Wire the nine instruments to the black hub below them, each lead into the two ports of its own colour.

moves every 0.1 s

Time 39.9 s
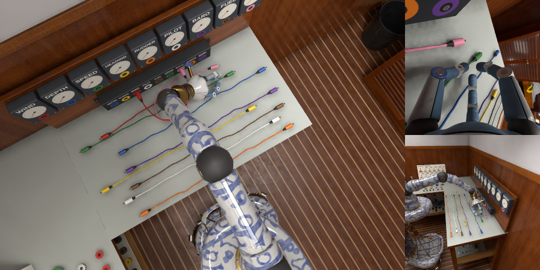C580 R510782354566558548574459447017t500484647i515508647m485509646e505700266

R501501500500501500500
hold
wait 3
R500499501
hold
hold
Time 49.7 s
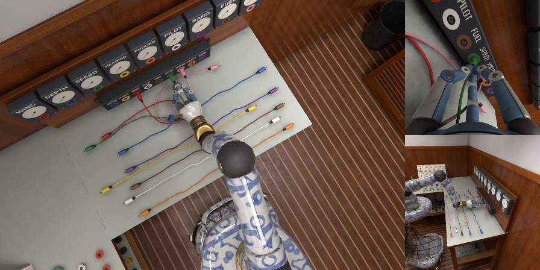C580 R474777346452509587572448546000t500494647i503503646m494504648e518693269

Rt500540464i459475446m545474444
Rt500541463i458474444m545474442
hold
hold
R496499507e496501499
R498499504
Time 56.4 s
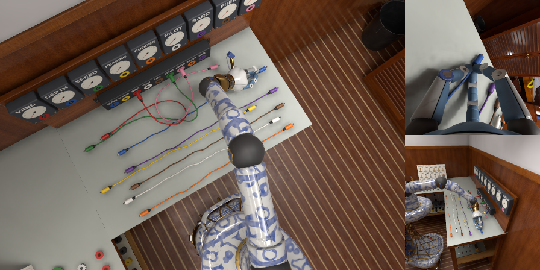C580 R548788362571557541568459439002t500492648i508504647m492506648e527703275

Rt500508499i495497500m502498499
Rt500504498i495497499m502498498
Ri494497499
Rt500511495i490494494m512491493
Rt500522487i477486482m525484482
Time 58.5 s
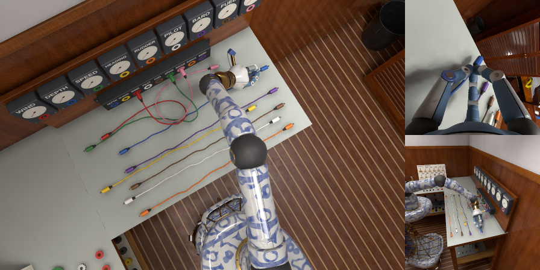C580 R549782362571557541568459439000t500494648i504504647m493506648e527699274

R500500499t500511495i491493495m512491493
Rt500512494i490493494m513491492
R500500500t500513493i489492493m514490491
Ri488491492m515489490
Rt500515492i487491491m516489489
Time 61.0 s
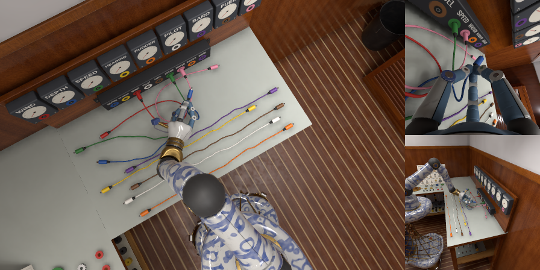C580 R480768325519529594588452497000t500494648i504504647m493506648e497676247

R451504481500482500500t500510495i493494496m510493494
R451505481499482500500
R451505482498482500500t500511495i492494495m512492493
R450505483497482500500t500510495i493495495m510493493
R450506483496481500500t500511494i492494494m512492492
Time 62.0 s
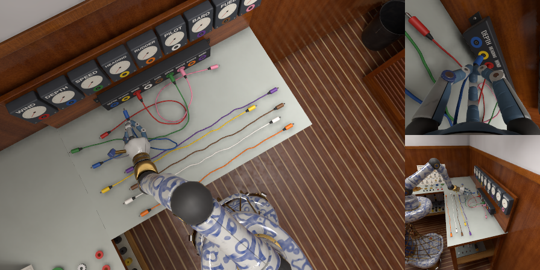C580 R429774309461540583569454555000t500494648i504504647m493506648e492678243

R484503509495487498500i492494495m511492493
R493501510497491499500t500511494i491493494m512491492
R498500507t500512493i490492493m513490491
R500500503499498500500t500513493i489492493m514490491
R500500501t500510495i493494496m510492494
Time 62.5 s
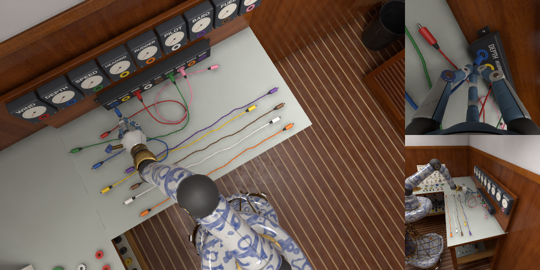C580 R424775312451544575560455566000t500494648i504504647m493506648e495678247

Ri494495496m509493494
hold
hold
R500500501500502500500
R499500502499504499500
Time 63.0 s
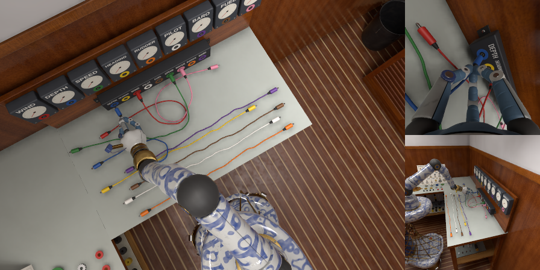C580 R424776313452545575561456566000t500494648i504504647m493506648e495678247

R498500503498504499500
R497499503498504499500
R498499503
R498499502
R499500502
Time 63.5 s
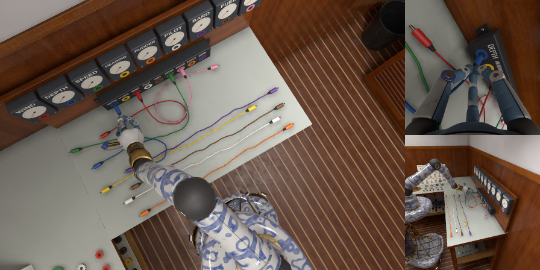C580 R423776314456547576563456564000t500494648i504504647m493506648e493679245

R499500503
R498500503
R498499503
hold
Ri493494496m510492494
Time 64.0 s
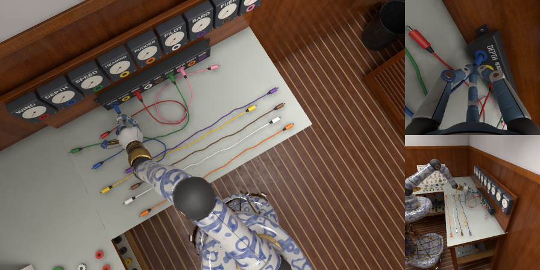C580 R423776315456547576563456564000t500494648i504504647m493506648e493679246

hold
hold
R500501502507501504500
R500503502513501507500
R499504502517501509500i493494495m511492493
R498503502517501510500t500512494i492493494m512491492
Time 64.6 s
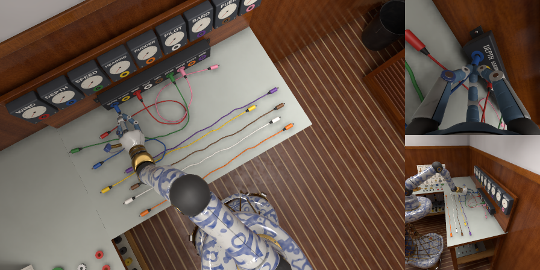C580 R423776316454529584569452555000t500494648i503504647m493506648e490685247

R498503503517500510500i491493494m513491492
R498503504516500509500t500513493i489492493m514490491
R498503506511500506500t500514493i488491492m515489490
R496501508t500515492i487491491m516489489
R496499510502500501500i486490490m518488488
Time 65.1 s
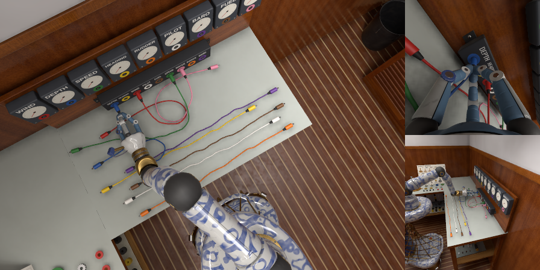C580 R422777317452509587573450546000t500494648i503504647m493506648e485697249

R496500509t500516491i485489489
R496500509m519487487
Rt500512494i490492494m513490492
Rt500509496i493494496m510492494
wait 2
R499499506
R500499504
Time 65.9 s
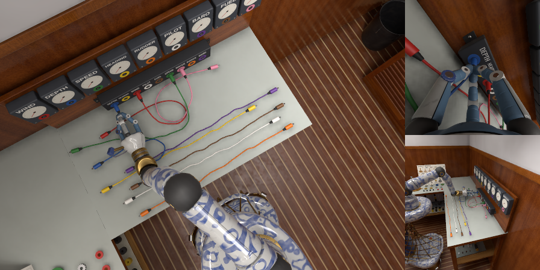C580 R422777317452509587574450546000t500494648i504504647m493506648e485697249

R501499502t500510495
R502499500i493494495
R502500500t500506496i497496496m507494495
Rt500497498i504501499m499499497
Rt500491498i509504500m494502498
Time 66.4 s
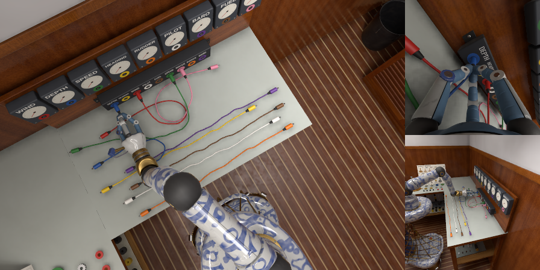C580 R423777317452509587574450546000t500492648i505504646m492506648e485697249

Rt500491499i509504501m494502499
Rt500492499m494502499
Rt500497500m497501500
Rm499500500
R500499499t500501501
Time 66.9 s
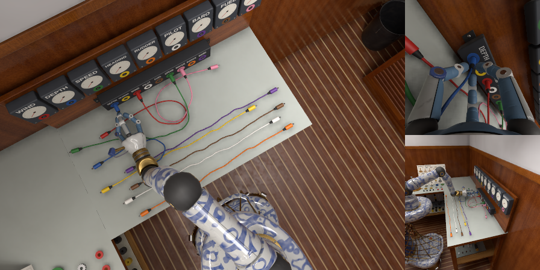C580 R423777317452509587574450546017t500483646i514508647m486508646e485697249

R502497497
R503494495t500501500
R506490490500499500500
R508487486499498500500
R510486483498495499500
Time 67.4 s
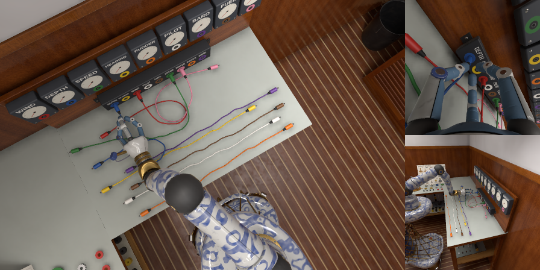C580 R425772312450510586572450548016t500484647i514508647m486508646e486692248

R511488483498491498500
R510491484497486497500
R510494485496483497500
R510495486495482496500
R510496486495481495500
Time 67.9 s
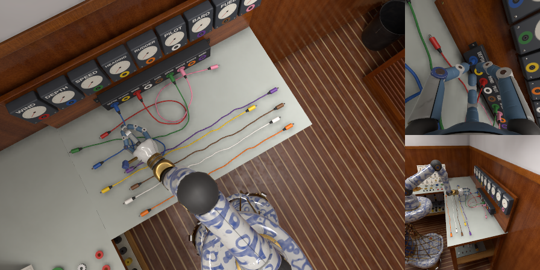C580 R430769303430518569554451568016t500484647i514508647m486508646e495680248

R509496487496481495500
R509497487496481495500
R509497487496481495500
R509497487497481494500
R509498487497481494500
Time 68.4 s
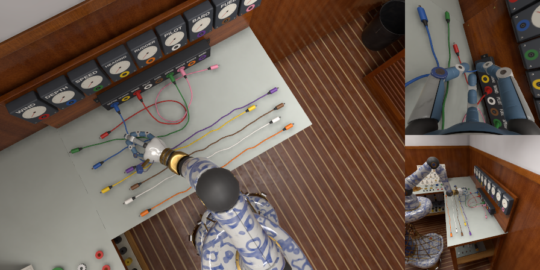C580 R434767295414529542524451584016t500484647i514508647m486508646e506672250

R508500488497481494500
R507504489498480494500
R506507490498480494500
R506510490499481494500
R507511491499481493500
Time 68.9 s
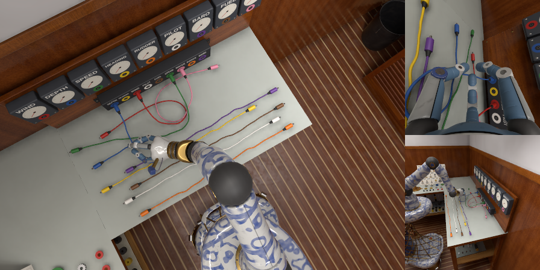C580 R437771288409539511490453588016t500484647i514508647m486508646e513671253

R506512491499481493500
R506511491500481493500
R506511491500481494500e494509504
R506511491501481494500
R505512490501481494500
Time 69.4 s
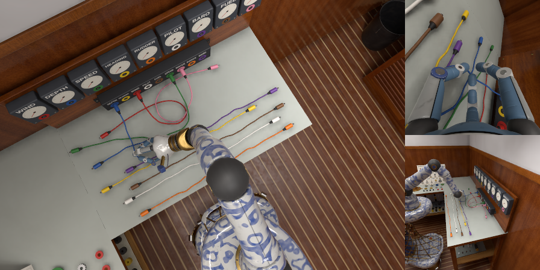C580 R440777282415550481456456578016t500484647i514508647m486508646e512675256

R504511490502481494500
R504510491502483494500
R504508492502486495500
R503506494501490496500
R502504496501493498500
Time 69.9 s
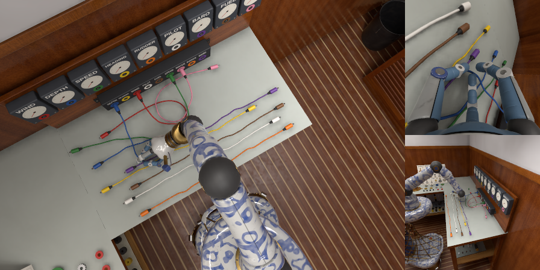C580 R443782278427557462435459563016t500484647i514508647m486508646e507679257

hold
hold
hold
R494503496
R488506493499500499500
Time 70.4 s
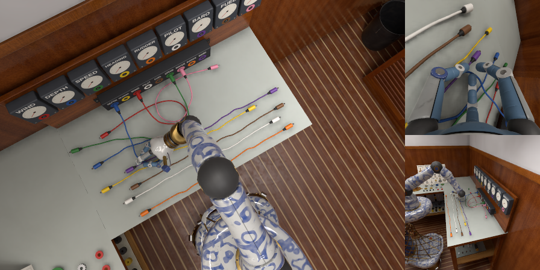C580 R441783276428557461433459562016t500484647i514508647m486508646e506680257

R485509491
R487511493
R492510495
R497507498m501499500
R500504499
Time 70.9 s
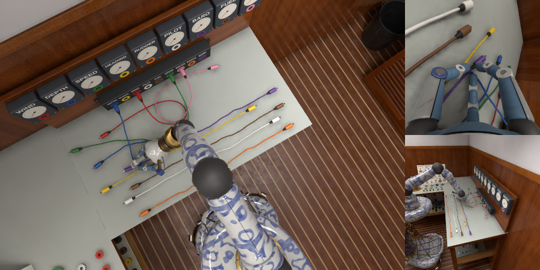C580 R437787274428558461433459562015t500486646i514508647m487510646e503683257

hold
Rt500498501m499497501
Rt500503501i495497500m502496501
Rm503496500
Rt500504501i495497500m504495500
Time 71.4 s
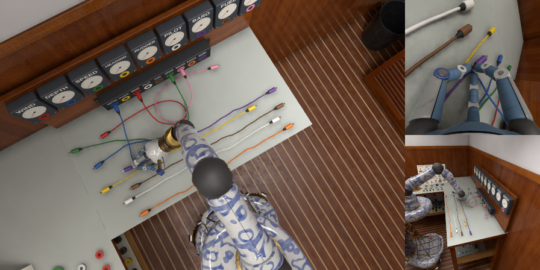C580 R437787274428558461433460562010t500488647i510506647m489511647e503684257

Rt500505500i495497499m504493499
Rt500505500i495497500m504493499
Rt500506500i495497500m505492499
Rt500506500i495497500m505492499
Rt500507499i494496499m506491498
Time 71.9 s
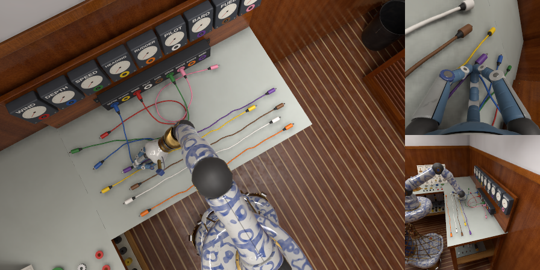C580 R437787274428558461433459562002t500492649i506504648m493510649e503684257

Rt500511494i488493493m512488492
Rt500527482i469481473m531477473
Rt500539467i457474448m543470448
Rt500541462i456473439m544469440
R500498498
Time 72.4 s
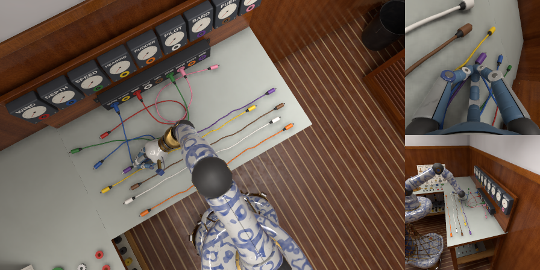C580 R437788274428558461433459563000t500496647i505503648m498508647e503684257

R500494498m541470442
R500489498t500540464
R500484498t500539464
R501486498
R501492499
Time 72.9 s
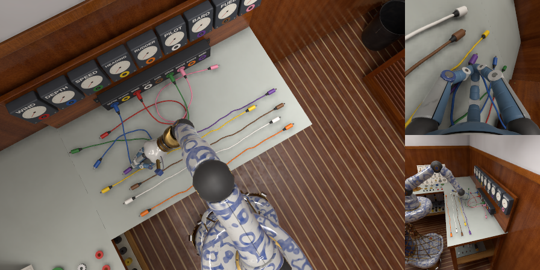C580 R437782274428558461433459562000t500496646i506502648m499507646e504680255

hold
Ri453475439m539471444
Rm537471446
Rm536471447
hold
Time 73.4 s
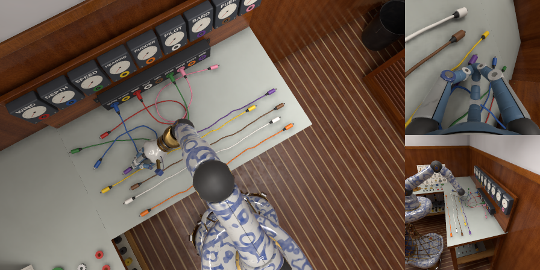C580 R437782274428558461433460562000t500496646i507501648m502507645e504680255

Rt500518488i473488479m517482484
hold
Rt500520487i471487477m518481482
Rt500522485i470486475m520480479
Rt500519487i473487478m517481482
Rt500516489i477489482m513483485
Rm513484486
Rt500515490i479489484m512485487
R501499501500501500500t500512491i482490486m510489489
R503498502500503500500t500504495i491496492m501494495
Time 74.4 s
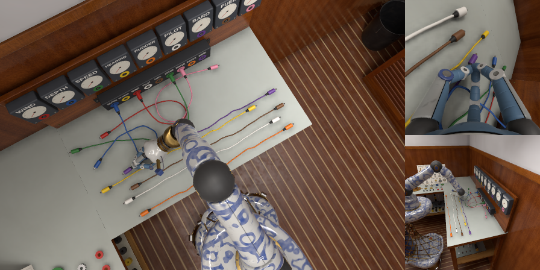C580 R437782274428558461434460563000t500493646i508500647m500507644e504680255

R506497503500506500500t500493499i504503498m489501500
R509494506500510500500t500488500i510507500m483505502
R513492508500514500500t500489501m485504503
R516490510500518500500t500494501m490501502
R517490511500519500500i502503501m496499501
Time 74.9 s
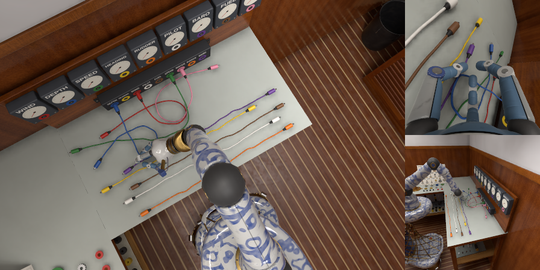C580 R443778278421558479450460577021t500481646i517507647m483510646e509673253

R517490512500520500500i499501501m500498501
R517490512500520500500t500501500i498501500
R518490511500519500500
R518490511500519500500t500502501m502500500
R518492512500520500500i499500500
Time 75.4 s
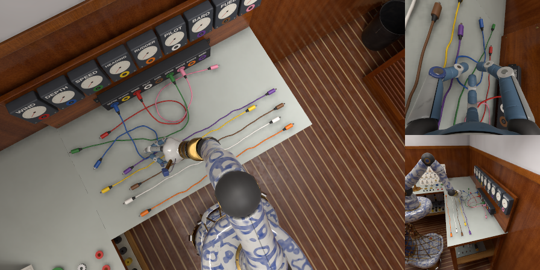C580 R452773285419558508480460589019t500483646i515508647m484509647e516664248

R518494511500520500500m501500500
R519497510500519500500i499500500m501499500
R519498510501519500500
R519499510501520500500t500501500i499500500m501499500
R520500510500520500500
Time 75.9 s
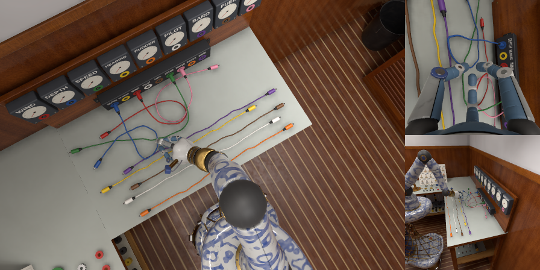C580 R462772292426557536512460591016t500484647i514508647m486508647e518659243

R520500510500520500500
R520499511500520500500
R520499511500520500500
R520500510500520500500
R519500510500520500500
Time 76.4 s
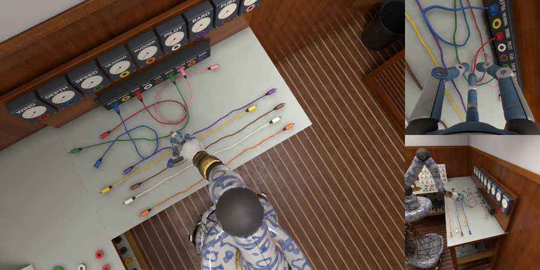C580 R473772298443557559543460581016t500485647i514508647m486508647e516657239

R519499511501520499500e487499489
R519499511500520499500e487500489
R519500511500520500500
R519500511500520500500
R519500511501520500500
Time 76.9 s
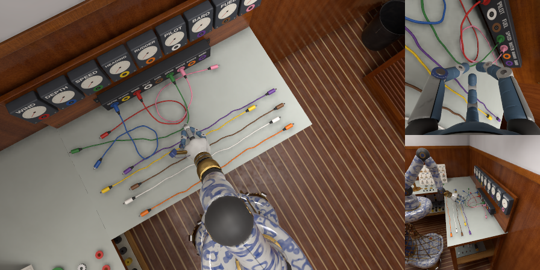C580 R484772304467558575568460561015t500485647i514508647m486508647e510657235

R519499511501520500500
R519499512500520500500
R519499512500520499500
R519500511500520499500
R518500511500520500500
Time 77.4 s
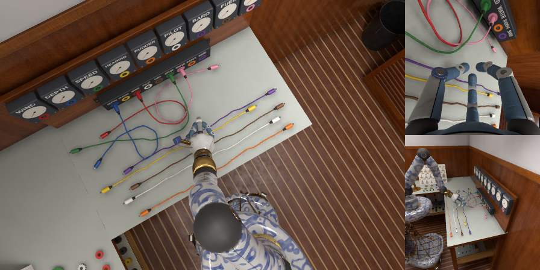C580 R495772310495558581585460534015t500485647i514508647m486508647e505658232

R519500512500520500500
R519500512500520500500
R519501511500520500500
R519503509500520499500
R520505507500520499500
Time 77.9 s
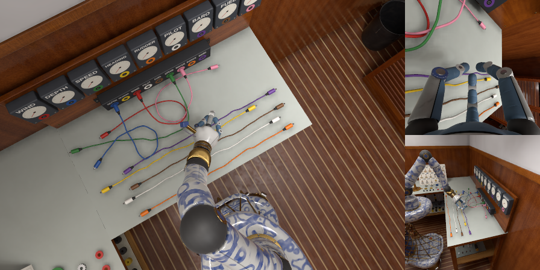C580 R506773315524558578591460502015t500485647i514508647m486508647e498662231

R520507506501520500500
R521508505501520500500
R521507505500520500500
R521507505500520500500
R521508505500520500500
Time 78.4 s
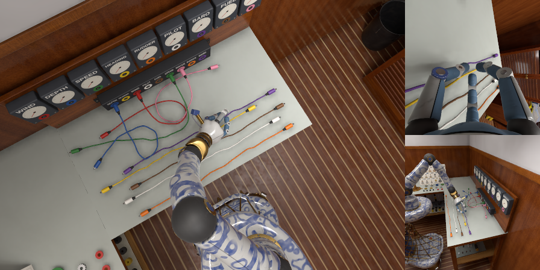C580 R518777317549558565587460470015t500485647i514508647m486508647e493669235

R521508505500520499500
R521508505500520499500
R520508505500519500500
R518507505500517500500
R516505504500515500500
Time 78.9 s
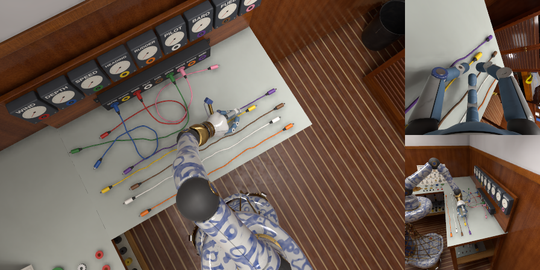C580 R528781319568557545572459443015t500485647i514508647m486508647e494676245

R511504503500510500500
R506503501500506500500
R503500500
hold
hold
R500500500
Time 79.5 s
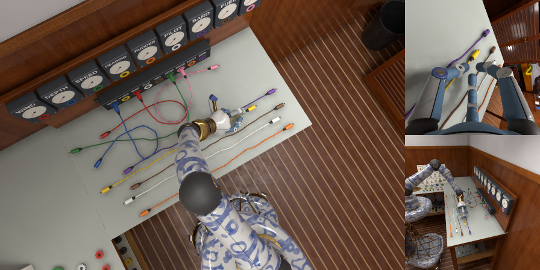C580 R531782319572557540567459438015t500485647i514508647m486508647e496679248

R502502502
R507505506
R511508509
R513512509
R511513507
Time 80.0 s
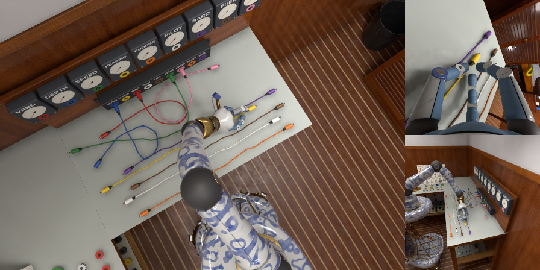C580 R535785322572557539567459438015t500485647i514508647m486508647e497682251

R506510504
R502506502
Rt500499500
R501502500
Rt500500501i498499500m501499501
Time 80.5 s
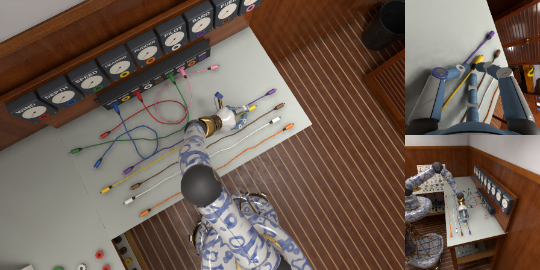C580 R536788324572557540567459438014t500486646i514508647m487508646e497684253

Rt500503501i495497500m503497500
Rm504497500
Rt500504501i495497500m504497500
Rt500505500i495497500m504497500
Rt500505500i495497500m505497500
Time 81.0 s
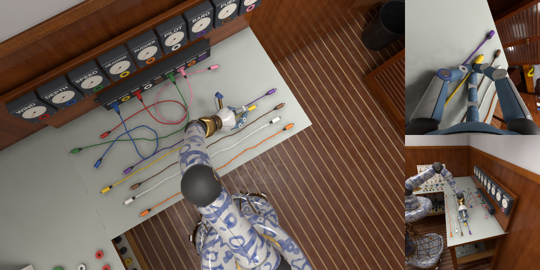C580 R536788323572557540567459438004t500491647i508505647m491506647e497684253

Rt500506499i495497499m505496499
Rt500507499i494497499m504497499
Rt500508499i494496499m502498499
Rt500516491i482489488m519488488
Rt500531477i465479465m537477466
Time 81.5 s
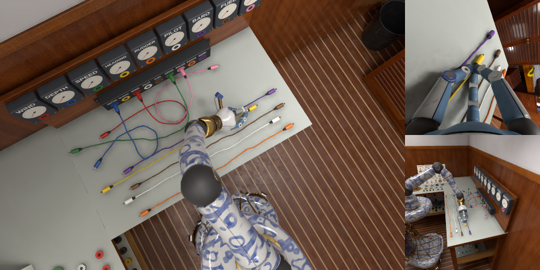C580 R536788323572557540567459438000t500494649i505504649m492507649e496684253

Rt500533474i463477460m539475461
Rt500529479i467479468m534478468
R500497500t500525483i471481474m530481475
R500494500t500521487i475484480m525484481
R500488500t500517490i480487485m521487485
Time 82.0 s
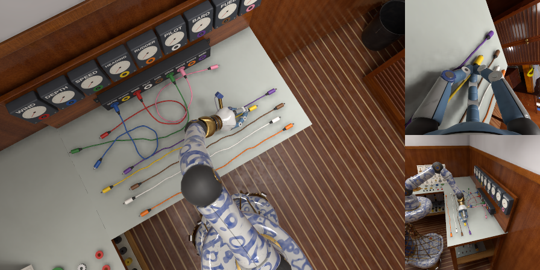C580 R536787324572557540567459438000t500495648i504504648m494505648e497683253

R500484500t500513493i485490490m516490490e503489494
R501487500t500509496i490493494m510493494e502491495
Re501496498
R500499500500501500500t500510495i489492493m512492493
Rt500512494i488491492m513491492
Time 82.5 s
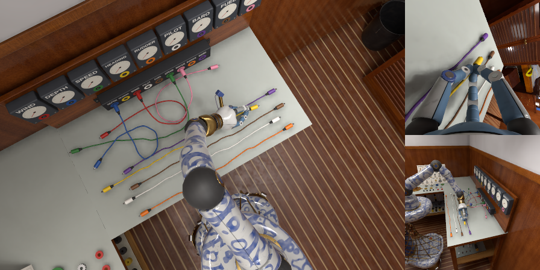C580 R537782324572557539567459438000t500494648i504504648m493505648e498680251

Rt500513493i487491491m514490491
Ri485490490m515490490
Rt500514492i484490489m517489489
Rt500515491i483489488m518489488
Rt500516491m519488487
R500499500t500517490i481488486m520487486
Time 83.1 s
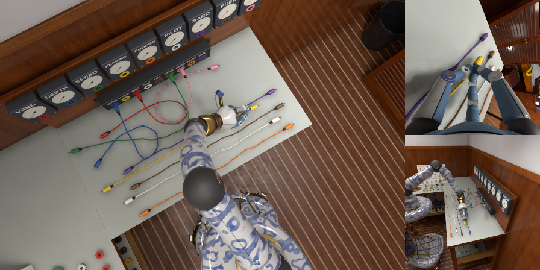C580 R537782323572557539567459438000t500494648i504504648m494505648e498680251

R497498499500498500500t500518490m521487486
R492496497500496500500t500517491m520488487
R483491493500493499500t500514492i484490489m517489489
R474487490501489499500t500513493i486491491m515490491
R466483487501485499500t500512494i488492492m513491492
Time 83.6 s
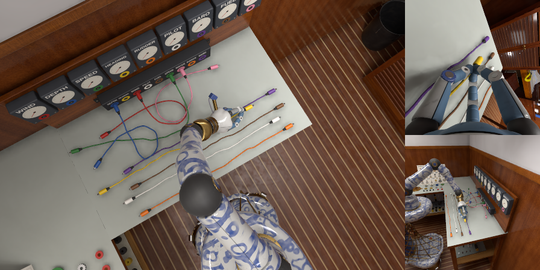C580 R530779321568557547572459445000t500494648i504504648m494505648e496676246

R461481485501483498500t500511494
R459479484502482498500i489492493m512492493e489481466
R459479485502481498500i490493493
R458481486502481498500t500510495i490493494m511493494
R457484488502481499500
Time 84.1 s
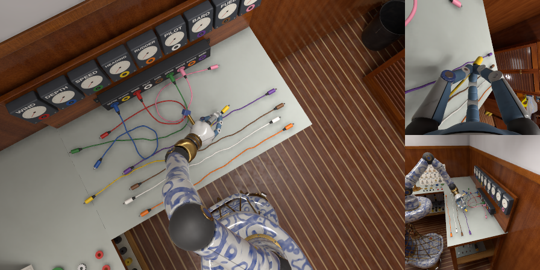C580 R508769314551553568585458470000t500494648i504504648m493505648e491667230

R457489492502481499500
R457494496502481499500
R455498499501481499500t500510495i491494494
R454500500501481499500
R455501501502481500500t500511495i490493494m512492493
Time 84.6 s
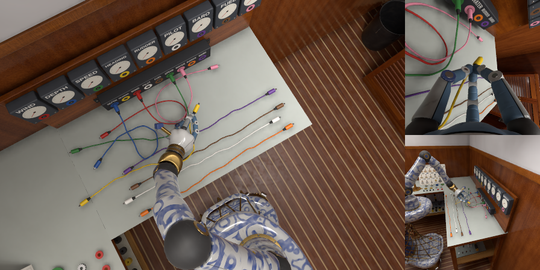C580 R484765313526550582590456498000t500493648i504503648m493505649e489665222

R455501501502481500500t500512494i488492492m513492492
R456501502502481500500t500513493i487492491m514491491
R456501502502480500500t500514492i485491490m516490489
R457504501501480501500t500515491i484490489m517489488
R459507500501481501500t500516491m518489488
